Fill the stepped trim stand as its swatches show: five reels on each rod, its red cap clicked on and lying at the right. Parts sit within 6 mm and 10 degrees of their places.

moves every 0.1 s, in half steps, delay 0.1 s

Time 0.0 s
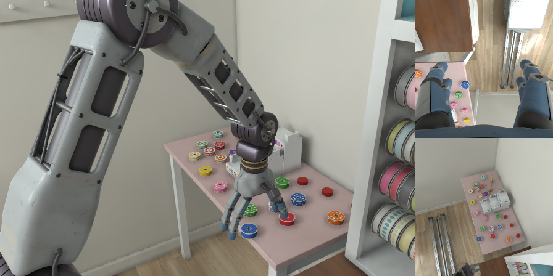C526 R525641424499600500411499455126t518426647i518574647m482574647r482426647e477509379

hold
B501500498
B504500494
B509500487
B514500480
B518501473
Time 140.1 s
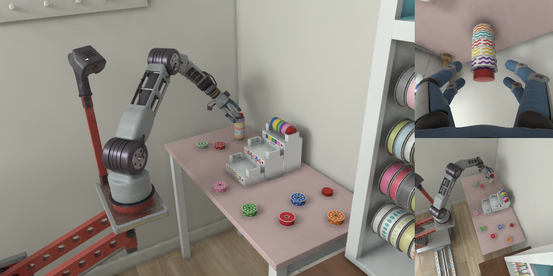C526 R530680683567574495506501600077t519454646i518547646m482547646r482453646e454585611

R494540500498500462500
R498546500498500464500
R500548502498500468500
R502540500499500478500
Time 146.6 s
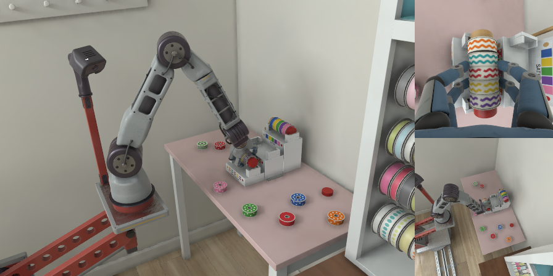C526 R532689589516578560578452541047t519468646i518531646m482532646r482469646e473559544

R500510498506500502500
R502512498506500502500
R502512498504500504500
R500510500504500504500
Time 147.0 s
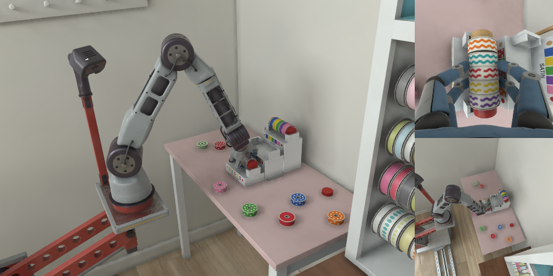C526 R533692589515576563578452539047t519468646i518531646m482532646r482469646e476561543

R500506500
R500504500502500500500
hold
hold
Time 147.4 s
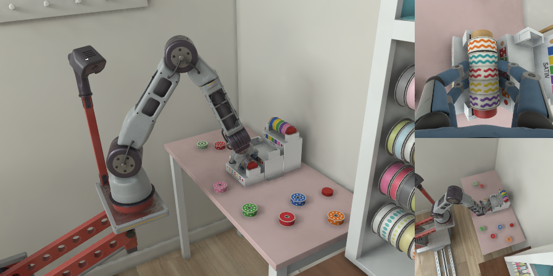C526 R533693589514575565579452538047t519468646i518531646m482532646r482469646e479563543

Rt500513497i500482496m500482496r500518496
R500500498t500504499i500494499m500494499r500506499
Rt500499500i500501500m500501500r500500501
Rr500499500
Rt500499500
R500496498i500501500m500500499r500500499
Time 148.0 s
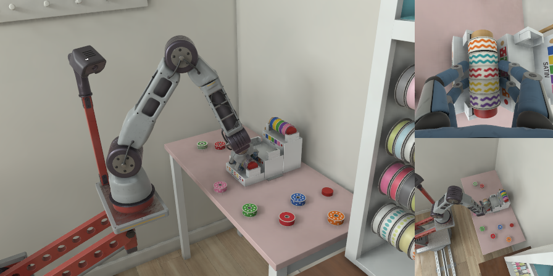C526 R533693589514575565579452538051t519466646i518533646m482534646r482466647e479563543

R492482494t500497500i500502500m500502500r500498500
R483466491t500493500i500507500m500507500r500493500
R475452489t500490500i500510500m500511500r500489500
R472448494t500490500i500511500m500512500r500488499
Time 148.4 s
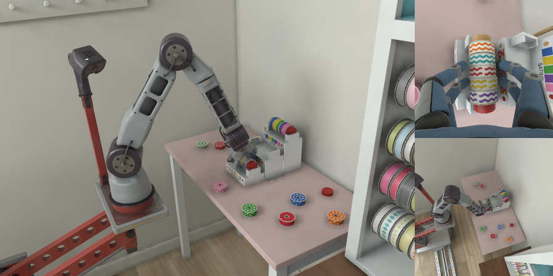C526 R531688588514575565579452538059t519462646i518537646m482538646r482462647e475560542

R467460518494498500500m500507500r500493500
R467482550488494503500
R464500580482490503500
R463508596476486503500
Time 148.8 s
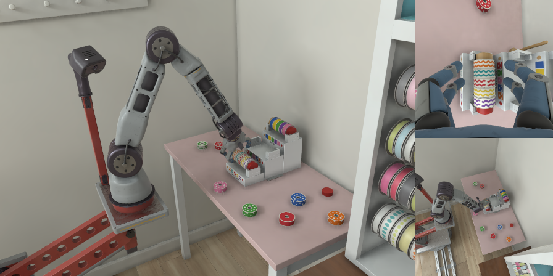C526 R524682594512578561579455542076t519454646i518546646m482546646r482453646e464555543

R462510604470482502500
R466512604468482500500
R467512600468482500500
R467512598466482498500
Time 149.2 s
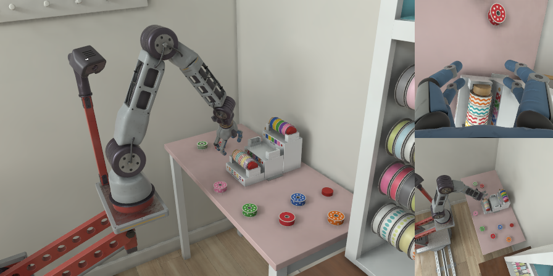C526 R516685615505590544572467561076t519454646i518546646m482546646r482453646e460555556

R469512596466482496500
R471516596468484496500
R473520596468484494500
R473522598468482492500
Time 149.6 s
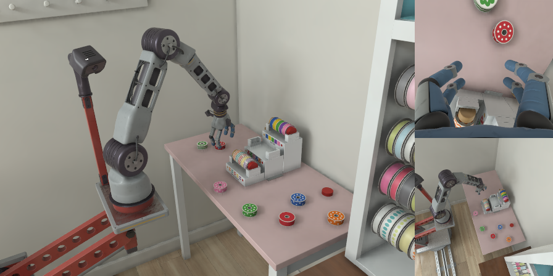C526 R508689637503598518561484577076t519454646i518546646m482546646r482453646e459561576

R473526600469482490500
R475530599471484490500
R477540591475486489500
R480548577479488491500
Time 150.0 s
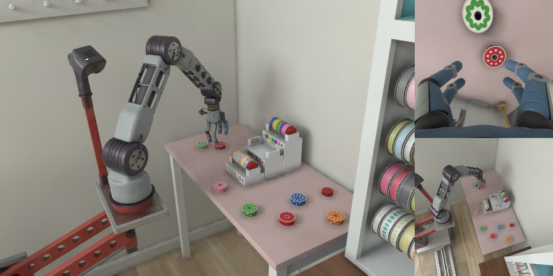C526 R503695656510599498551497586076t519454646i518546646m482546646r482453646e458572596

R489544547488492493500
R495534520494496496500
R498518504
hold
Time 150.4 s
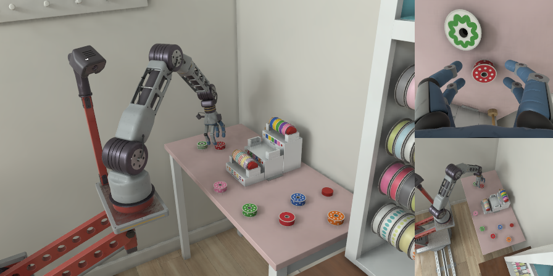C526 R502703663513599491547502588076t519454646i518546646m482546646r482453646e458579604

hold
hold
R500518500t499502500i500498500m500498500r500502500
R502534500t499506500i500494500m500494500r500505500
R500534500t500509500i500491500m500491500r500509500
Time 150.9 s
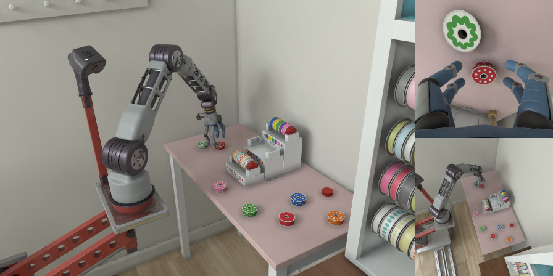C526 R502705663513599492547501588075t519455646i518545646m482546646r482454646e459581605

R500520500t500511500i500489500m500489500r500511500
Rt500511500i500488500m500488500r500512500
R500504498t500511500i500488500m500488500r500512500
Rt500511500i500488500m500497500r500504500
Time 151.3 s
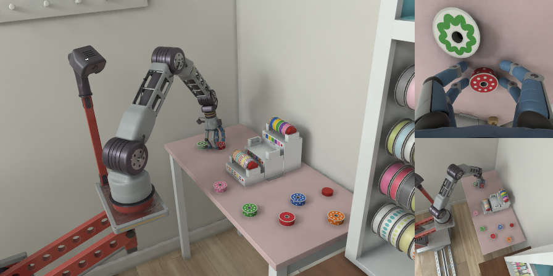C526 R502709663513599492547501588053t518466646i518535646m482536646r482464647e460583606

R500498500t500511500i500488500m500501500r500499500
R502480500t500500499i500498499m500495499r500505499
R506458498500502500500t500503498i500493497m500486497r500514497
R526436493500506500500t500508496i500486494m500476494r500524494
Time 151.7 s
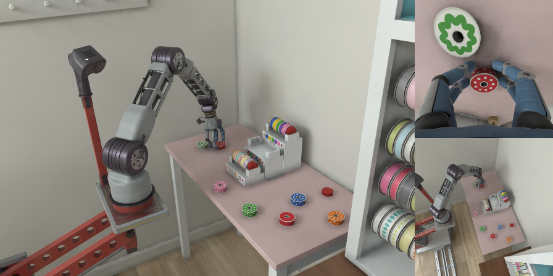C526 R502706662513599492547501588031t518476646i518523646m482535647r482465647e459580605

R549424485500510500500t500514495i500480492m500471491r500529491
R573426478500514500500i500485494m500472492
R585436471500516500500t500505498i500493497m500472492r500528492
R592446469500518500500t500501500i500499500
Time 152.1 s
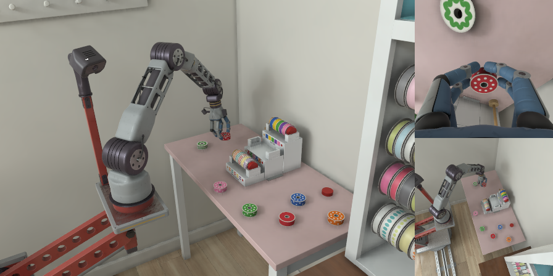C526 R511693660512599491553501585002t518488641i518506639m482533646r482467646e461577599

R594446469500518500500i500501501
R596450469500518500500
R596454469500518500500
R598456469500518500500
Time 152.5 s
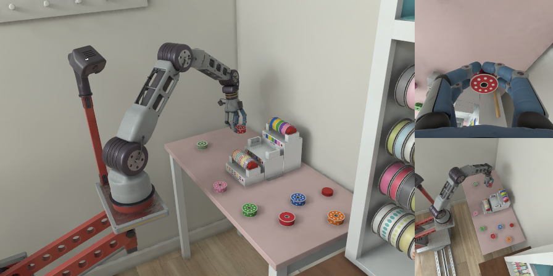C526 R533680652510599490565501576000t518489641i518505639m482533646r482467646e472578593

R596456467500516498500
R590462467500514498500
R579468472500512500500
R557488481498508500500
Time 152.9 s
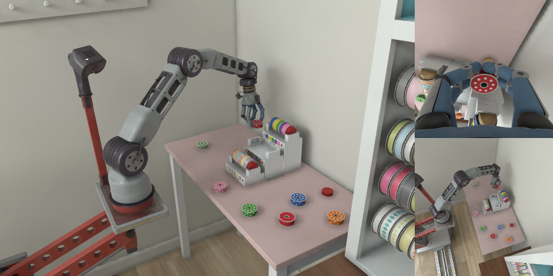C526 R550673647510599489572501569000t518489641i518505639m482533646r482467646e479582591

R534504490
R514510497
hold
hold
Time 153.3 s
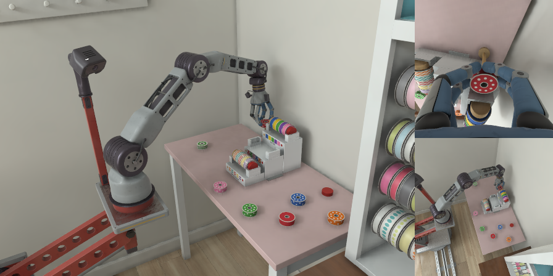C526 R559672644509599488575502567000t518489641i518505639m482533646r482467646e484587591

hold
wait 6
R498504500
R498508502
R498508502
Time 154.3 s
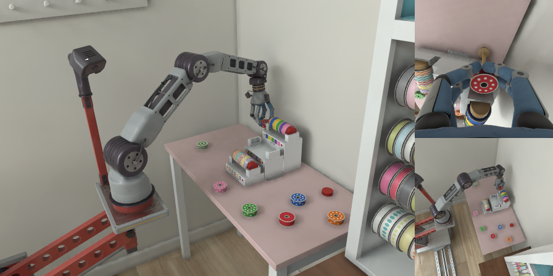C526 R559672644509599488574501567000t518489641i518505639m482533646r482467646e484587591

R500508500
R500508500
R500508500
R498508500
